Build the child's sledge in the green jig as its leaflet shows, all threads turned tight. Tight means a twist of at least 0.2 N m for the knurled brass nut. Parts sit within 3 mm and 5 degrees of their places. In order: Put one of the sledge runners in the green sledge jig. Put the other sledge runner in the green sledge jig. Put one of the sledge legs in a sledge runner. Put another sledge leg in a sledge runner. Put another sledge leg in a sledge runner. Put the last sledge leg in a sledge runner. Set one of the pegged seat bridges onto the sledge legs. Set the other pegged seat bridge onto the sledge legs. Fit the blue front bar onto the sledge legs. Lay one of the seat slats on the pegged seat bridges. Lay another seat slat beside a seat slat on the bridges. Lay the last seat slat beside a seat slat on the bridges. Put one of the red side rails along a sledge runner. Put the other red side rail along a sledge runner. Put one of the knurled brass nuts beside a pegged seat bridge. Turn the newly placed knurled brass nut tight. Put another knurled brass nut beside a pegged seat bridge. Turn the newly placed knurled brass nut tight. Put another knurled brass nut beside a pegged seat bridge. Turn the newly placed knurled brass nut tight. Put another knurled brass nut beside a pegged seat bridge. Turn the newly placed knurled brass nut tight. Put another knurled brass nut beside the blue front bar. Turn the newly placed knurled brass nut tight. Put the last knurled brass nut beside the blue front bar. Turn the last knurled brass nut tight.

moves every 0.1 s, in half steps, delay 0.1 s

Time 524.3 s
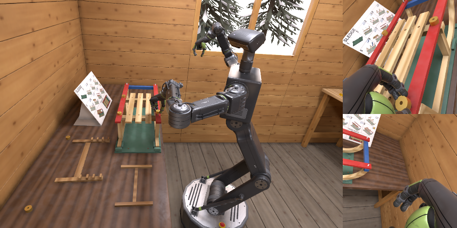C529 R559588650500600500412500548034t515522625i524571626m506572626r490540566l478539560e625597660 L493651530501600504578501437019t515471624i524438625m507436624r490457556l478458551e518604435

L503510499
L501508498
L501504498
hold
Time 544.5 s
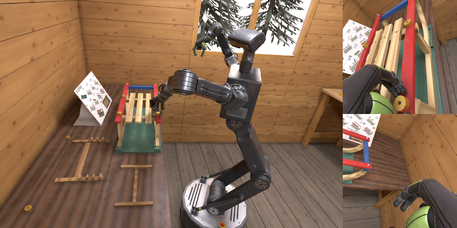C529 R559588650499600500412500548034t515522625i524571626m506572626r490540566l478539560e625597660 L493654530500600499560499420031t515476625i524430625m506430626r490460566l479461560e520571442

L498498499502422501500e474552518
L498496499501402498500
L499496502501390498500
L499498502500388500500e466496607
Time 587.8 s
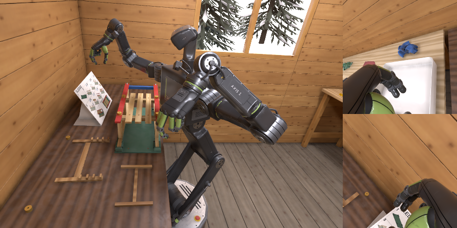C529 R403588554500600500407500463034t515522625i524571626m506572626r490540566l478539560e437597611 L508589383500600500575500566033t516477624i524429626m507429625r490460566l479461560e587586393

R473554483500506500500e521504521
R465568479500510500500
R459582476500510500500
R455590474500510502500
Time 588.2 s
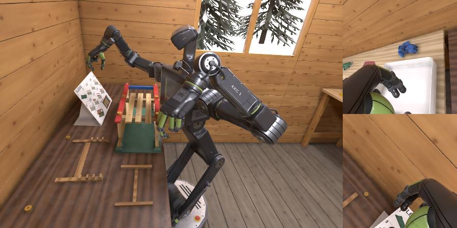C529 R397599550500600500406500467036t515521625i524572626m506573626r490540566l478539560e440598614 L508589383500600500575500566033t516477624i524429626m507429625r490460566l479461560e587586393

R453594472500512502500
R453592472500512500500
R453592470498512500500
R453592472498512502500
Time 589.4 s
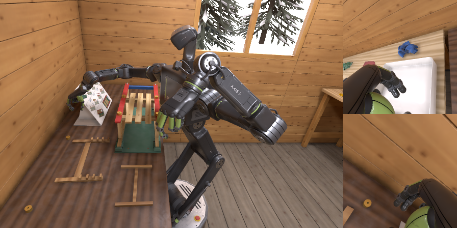C529 R366659531500600500400500492036t515521625i524572626m506573626r490540566l478539560e430618600 L507589383500600500575500566033t516477624i524429626m507429625r490460566l479461560e587586393

R453590472500512502500
R455590472500510500500
R459580476500510502500e488534440
R467570479500508502500e492526448
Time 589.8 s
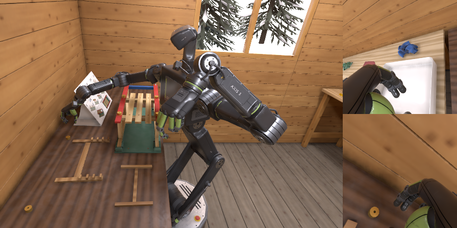C529 R356679525501600500400501500036t515521625i524572626m506573626r490540566l478539560e427628587 L507589383500600500575500566033t516477624i524429626m507429625r490460566l479461560e587586393

R477552487498506502500
R488536494
R496518498500502502500
hold
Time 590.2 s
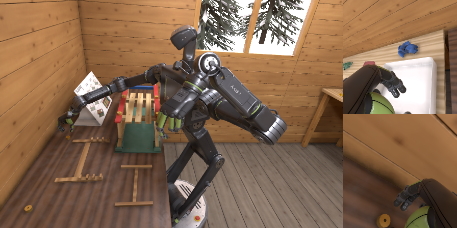C529 R351692521500600500400500504036t515521625i524572626m506573626r490540566l478539560e426633579 L507589383500600500575500566033t516477624i524429626m507429625r490460566l479461560e587586393

hold
hold
R502512502500502500500
R502528500500504500500
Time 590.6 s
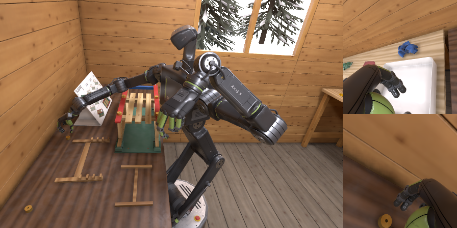C529 R351693521500600500400500505036t515521625i524572626m506573626r490540566l478539560e426633578 L508589383500600500575500566033t516477624i524429626m507429625r490460566l479461560e587586393

R502534500
R500532500
R502530502
R502524502
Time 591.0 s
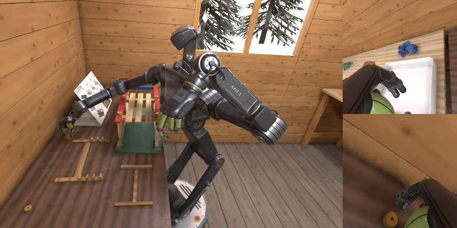C529 R351700521500600500400500507036t515521625i524572626m506573626r490540566l478539560e427636576 L507589383500600500575500566033t516477624i524429626m507429625r490460566l479461560e587586393

R502512502
hold
hold
Rt500506500i500493500m500494500
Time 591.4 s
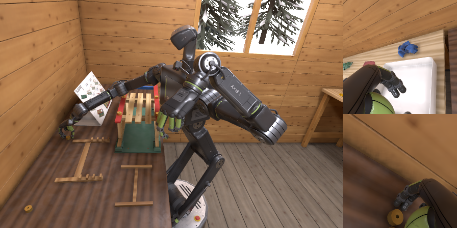C529 R351703521500600500400500507036t515521625i524572626m506573626r490540566l478539560e427638575 L508589383500600500575500566033t516477624i524429626m507429625r490460566l479461560e587586393

R500498502
Rt500506500i500493500m500494500
Rt500506500i500492500m500494500
Rt500505500i500493500m500494500
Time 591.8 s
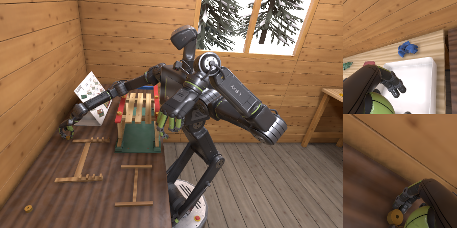C529 R351703521500600500400500507023t515527625i524565626m506566626r490540566l478539560e427638575 L508589383500600500575500566033t516477624i524429626m507429625r490460566l479461560e587586393

Rt500500499i499498499m500494500
Rt500503499i499497498m500499499
Rt501509498i499493498m500498499l500500499
Rt501514497i499491498m500497498r500500497l501500497
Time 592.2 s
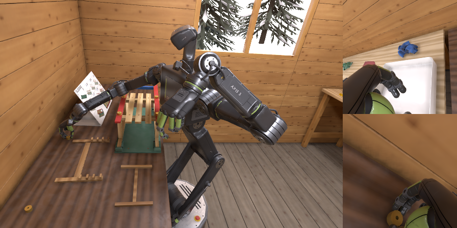C529 R351703521500600500400500507021t515527625i524563626m506562626r490540566l478539560e427638575 L508589383500600500575500566033t516477624i524429626m507429625r490460566l479461560e587586393

Rt501512498i499492499
Rt501512497r500500497l501501497
Ri498492498r500500497l501501497
Rr500500497
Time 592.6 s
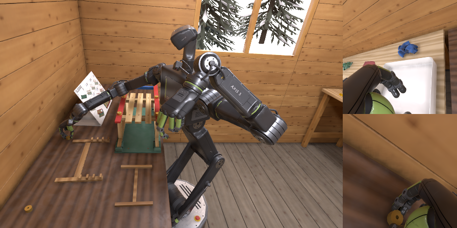C529 R351703521500600500400500507019t514528625i525562627m506562625r490540563l479539556e427638575 L508589383500600500575500566033t516477624i524429626m507429625r490460566l479461560e587586393

Rt502512497m500496498r500500497l500500498
Rr500500497l500500498
R502496502i499491497l500500498
R502480502r500501498l500501498
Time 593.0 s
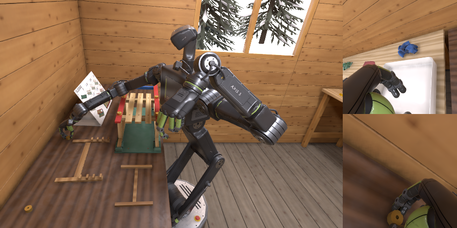C529 R351703521500600500400500507019t514528625i524562627m506562625r490540559l479540553e427638575 L508589383500600500575500566033t516477624i524429626m507429625r490460566l479461560e587586393

R500458500t502513497
R500432500r500501499l500501499
R500414502r499501499l500501499
R502408502t502514496m500495498e487462517
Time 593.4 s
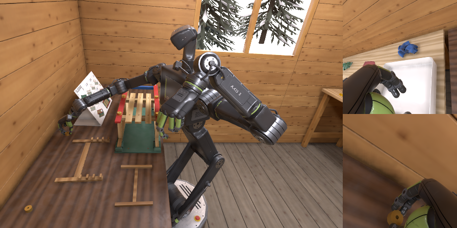C529 R351693521500600500400500507019t514528625i525562626m506562625r490541557l479541552e426635577 L507589383500600500575500566033t516477624i524429626m507429625r490460566l479461560e587586393

R500406502r500501499e486460513
R500408500t503514496r500501499e488464508
R500408500i497491497
R502408500
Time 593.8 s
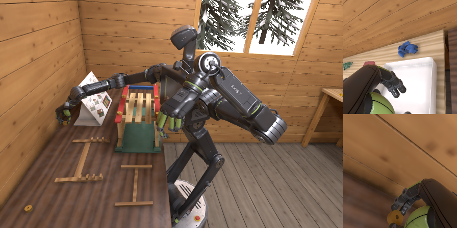C529 R351674521500600500400500506018t515529625i525562626m506562625r490542556l478541551e424627581 L508589383500600500575500566033t516477624i524429626m507429625r490460566l479461560e587586393

R502406502500502500500
R502406502
R502408502
R500408500
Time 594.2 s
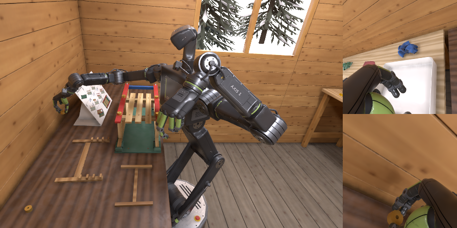C529 R351654521499600500400499507019t515529625i524562626m506562625r490542556l478541551e422621581 L508589383500600500575500566033t516477624i524429626m507429625r490460566l479461560e587586393

R500408500
R502412500e487460486
R502418502
R500434502
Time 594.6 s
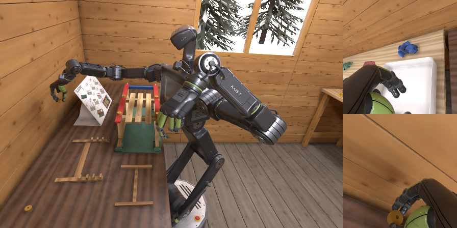C529 R351635521500600500400500507019t515529625i524562626m506562625r490542556l478541551e419613579 L507589383500600500575500566033t516477624i524429626m507429625r490460566l479461560e587586393

R502454502
R502476502
hold
hold
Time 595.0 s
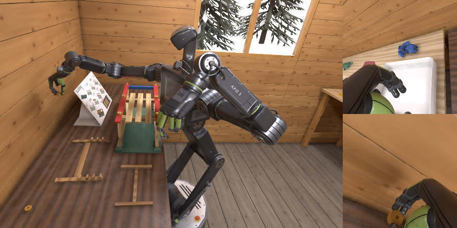C529 R351627521500600500400500507019t515529625i524562626m506562625r490542556l478541551e418609577 L508589383500600500575500566033t516477624i524429626m507429625r490460566l479461560e587586393

R502498502
hold
B497496497
B492488490
R500498506498500500500 B487479483
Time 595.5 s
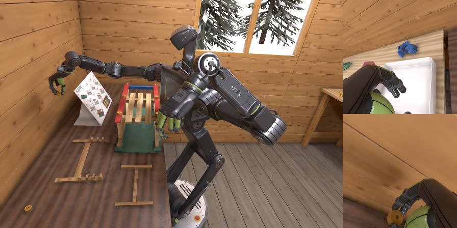C529 R351627523500600501400500508019t515529625i524562626m506562625r490542556l478541551e418609578 L507590383500600500575500566033t516477624i524429626m507429625r490460566l479461560e586586394

R501498516 B482470477
B476462471
B471456466
B468452461
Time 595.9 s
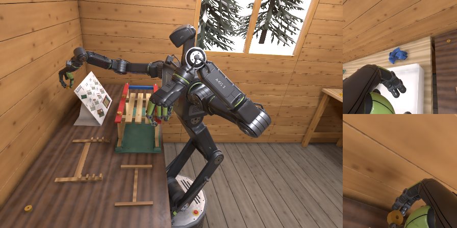C529 R352627553500600500401500515019t515529625i524562626m506562625r490542556l478541551e423609600 L497589403500600500580500560033t516477624i524429626m507429625r490460566l479461560e578586405

Rt501514496i499490497m500496499r500501499 B465448458
R502496498 B463444456
B462442454
B462443454
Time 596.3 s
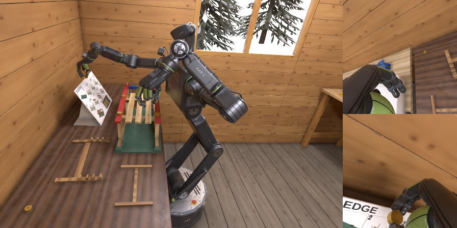C529 R360627603500600500404500528018t515529625i525562626m506562625r490543556l478542551e436609639 L485589435500600500587500550033t516477624i524429626m507429625r490460566l479461560e566587426

B462444454
B464446457
B467449460
B470454464
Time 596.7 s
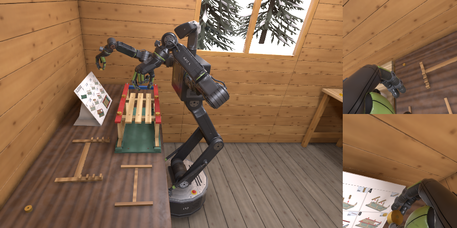C529 R375627654500600500408500540018t514529625i525562626m506563626r490543556l478541551e455609679 L476589472500600500593500538033t516477624i524429626m507429625r490460566l479461560e555586451

B474461468
B479468474
B484475481
B490484488
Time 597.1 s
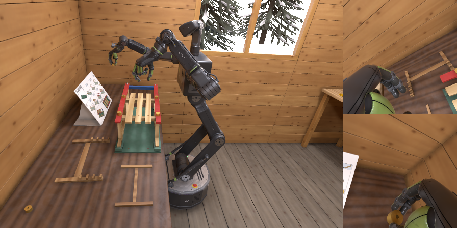C529 R389627687500600500412500548018t514529625i525562626m506563626r490543556l478541551e472609706 L473589496500600499596500529033t516477624i524429626m507429625r490460566l479461560e550586470

B495493494
hold
Rt503514496m499495498
hold
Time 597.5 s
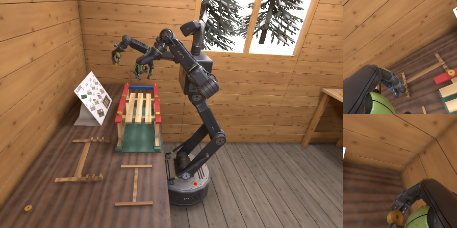C529 R391627692500600500413500549018t514529625i525562626m506563626r490543556l478541551e476609713 L473589499500600500596500528033t516477624i524429626m507429625r490460566l479461560e549587475

hold
hold
hold
R503498501
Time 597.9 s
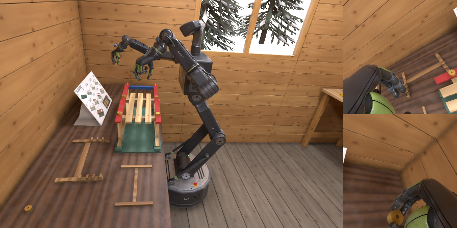C529 R391627692500600500413500550018t515529624i525562626m505562625r490543556l478541551e476609713 L473589500500600500596500528033t516477624i524429626m507429625r490460566l479461560e549586475

hold
hold
R511500487500488500500
R524502472500472500500
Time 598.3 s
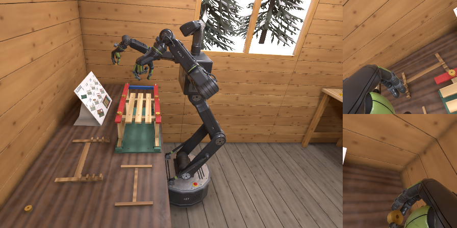C529 R392627691500600500413500549018t516529624i525562626m505562625r490543556l478541551e476609713 L473589499500600500596500528033t516477624i524429626m507429625r490460566l479461560e549586475

R535504455500458500500
R543506441500446500500
R548510432500438500500
R549510427497434499500
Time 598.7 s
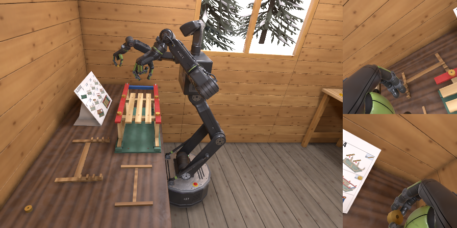C529 R399629681499600501401499517018t516529624i525562626m505562625r490543556l478541551e480611717 L473589500500600500596500528033t516477624i524429626m507429625r490460566l479461560e549586475

R549510427497434499500
R551510426499432498500
R551512426499432498500
R551514426497432499500
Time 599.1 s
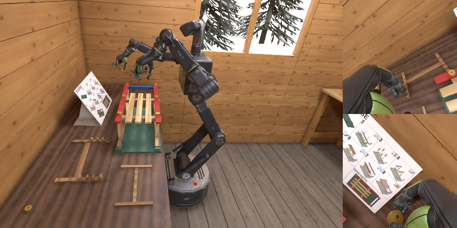C529 R410632665500600501405500468018t516529624i525562626m505562625r490543556l478541551e484614720 L473589499500600500596500528033t516477624i524429626m507429625r490460566l479461560e549586475

R549520429497436499500e497510495
R546526433499440498500
R537538449500452500500
R525546466498468501500
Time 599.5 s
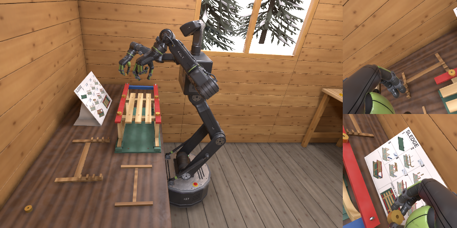C529 R420637650500600501429501429018t516529624i525562626m505562625r490543556l478541551e484617719 L473589499500600500596500528033t516477624i524429626m507429625r490460566l479461560e549586475

R512544485497484499500
R505534497t501513497i497490497m501495498
R503518501500500500500
hold
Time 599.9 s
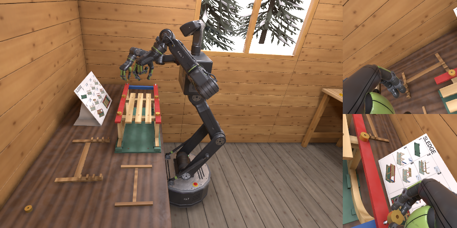C529 R422646647500600500437500422018t515529625i525562626m506562625r490543556l478541551e485621719 L473589499500600500596500528033t516477624i524429626m507429625r490460566l479461560e549586475

R503498501
hold
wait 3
R502498504
hold
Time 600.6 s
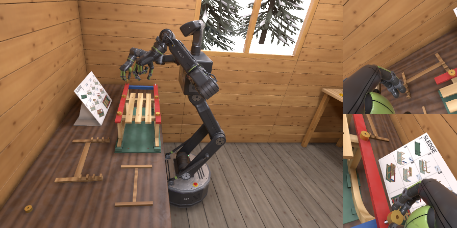C529 R422646647500600500437500422018t515529625i525562626m506562625r490543556l478541551e485621719 L473589499500600500596500528033t516477624i524429626m507429625r490460566l479461560e549586475

hold
hold
R501502502497500499500
R501508502
R502510504497500499500
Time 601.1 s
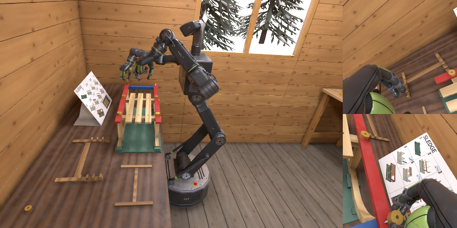C529 R422647647500600499437500422018t515529625i525562626m506562625r490543556l478541551e485622719 L473589499500600500596500528033t516477624i524429626m507429625r490460566l479461560e549586475

R504510503496500500500
R504510503
R503510501
R501508502
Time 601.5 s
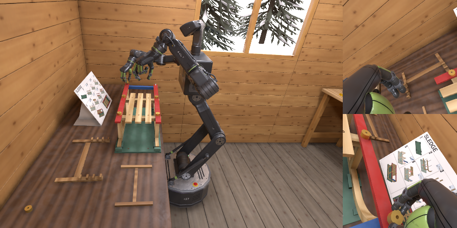C529 R422649647501600497437498422018t515529625i525562626m506562625r490543556l478542551e487623720 L473589499500600500596500528033t516477624i524429626m507429625r490460566l479461560e549586475

R501510502
hold
hold
hold
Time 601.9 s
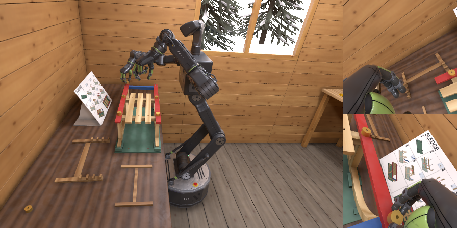C529 R422651647501600497437498422018t515529625i525562626m506562625r490543556l478541551e487624720 L473589499500600500596500528033t516477624i524429626m507429625r490460566l479461560e549586475

R503502501501500502500t501515496
R503504501501506502500
R503504501500542500500
R503498501500578500500e504512498
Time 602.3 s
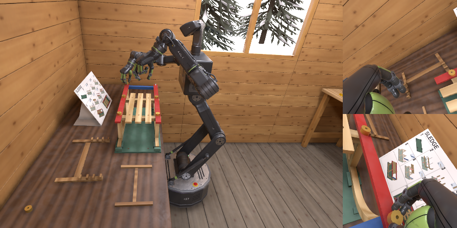C529 R422652647500600498433498426018t515529625i525562626m506562625r490543556l478541551e488624720 L473589499500600500596500528033t516477624i524429626m507429625r490460566l479461560e549586475

R503498501500598500500
R503498501500606500500
R501498502501612502500
R503496501503614501500
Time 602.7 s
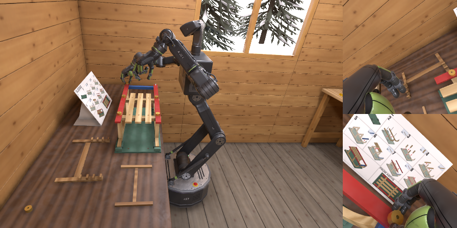C529 R422652647499600498401498489018t514529625i525562626m506563625r490543556l478541551e486627717 L473589499500600500596500528033t516477624i524429626m507429625r490460566l479461560e549586475

R503496501502600499500e443514422
R503496501502580499500e451488442
R504496500502566499500e453442466
R504496500502562499500e451396480
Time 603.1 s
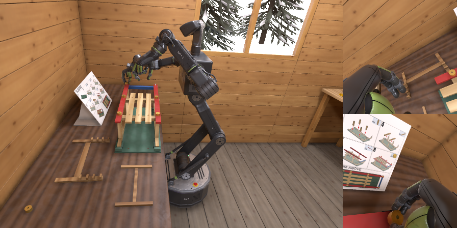C529 R422652647498600499416498554018t513529625i525562626m506563626r490543556l478541551e475629703 L473589499500600500596500528033t516477624i524429626m507429625r490460566l479461560e549586475

R503498501500568500500t505514496m499493497e452372473
R504498503500578500500e456374455
R504496503499588498500e464394440 Le500500500
R504496503499600498500e470412425
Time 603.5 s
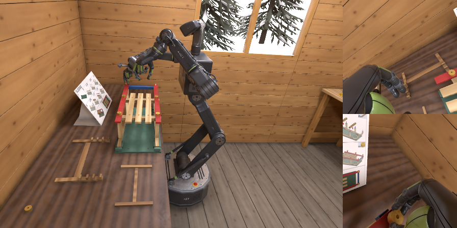C529 R422652647497600501454498589018t515530625i525562627m506563625r490543556l478541551e465605697 L473589499500600500596500528033t516477624i524429626m507429625r490460566l479461560e549586475

R503496501500610500500t501510498i498492498m500496499e477430422
R503496501500614500500t500503500i500498500m500499500e481456426
R503496501500604500500t499499500i500501500m500502500e485472438
R504496503499564498500t500497500i500503500m500503500e493484465
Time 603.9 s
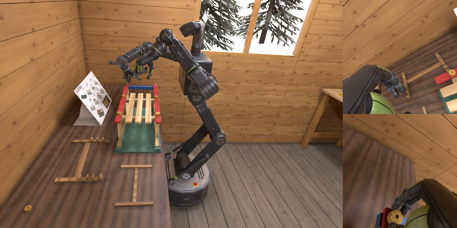C529 R422652647499600502532498595020t515529625i525563627m505563626r490543556l478542551e460591681 L473589499500600500596500528033t516477624i524429626m507429625r490460566l479461560e549586475

Rt500495499i499506499m500505499r500500501
Rt500493499i499509498m500507499r500499502l501498503
Rt500497500i499506499m501504500r500498506l500498505
Rt500499500i500502499r500499504l500499504
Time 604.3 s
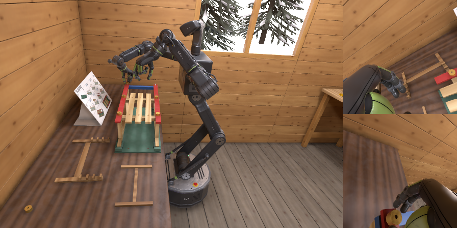C529 R422652647500600502549498587032t515523624i524571626m505569625r490542557l479540552e460588677 L473589499500600500596500528033t516477624i524429626m507429625r490460566l479461560e549586475

R501500502500492500500t500501500i500498500r500499506l500500502
R498502501500452500500r500499505l500500502e505478506
R499500503498406501500
R502498504498384501500e520462546
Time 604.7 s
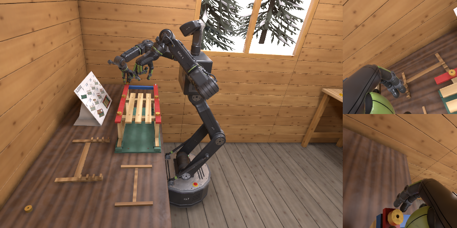C529 R422652647500600502526498596032t515523624i524570625m506570625r490540564l478540556e460587678 L473589499500600500596500528033t516477624i524429626m507429625r490460566l479461560e549586475

R504498503500382500500r500500501l501500502
R504498503500382500500
R503498501499380498500e539478579
R501498502499380498500l500500501
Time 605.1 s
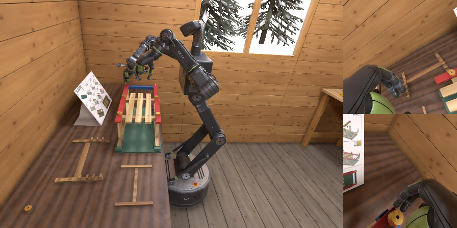C529 R422652647498600501443498582032t515523624i524570625m506570625r490540566l479539558e465580691 L473589499500600500596500528033t516477624i524429626m507429625r490460566l479461560e549586475

R503498501499380498500
R504498503497384499500e563512594
R504498503498388501500
R502496504498402501500
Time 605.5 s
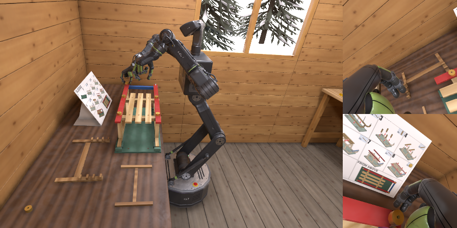C529 R422652647500600500400500508032t515523624i524570625m506570625r490540566l479539559e477580710 L473589499500600500596500528033t516477624i524429626m507429625r490460566l479461560e549586475

R502498504498418501500e537510539
R499498503497426499500
R499498503497432499500
R499498503498436501500
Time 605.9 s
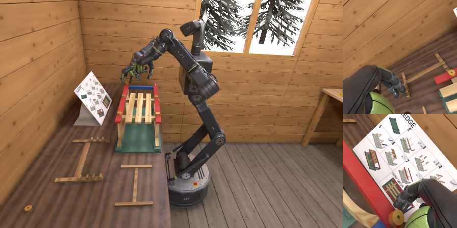C529 R422652647500600500414500449032t515523624i524570625m506570625r490540566l479539559e485582720 L473589499500600500596500528033t516477624i524429626m507429625r490460566l479461560e549586475

R499498503498438501500e500536509
R500498504500436500500
R503500505500432500500
R501498502500426500500
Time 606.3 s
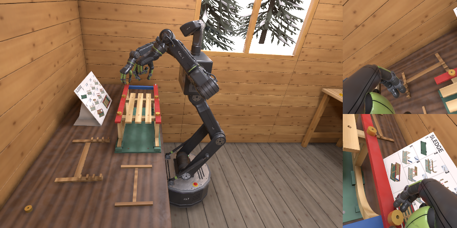C529 R422652647500600499446500416032t515523624i524570625m506570625r490540566l479539559e486587722 L473589499500600500596500528033t516477624i524429626m507429625r490460566l479461560e549586475

R503498501500422500500
R503498501500410500500e455520458
R501498502500392500500
R500498500500382500500
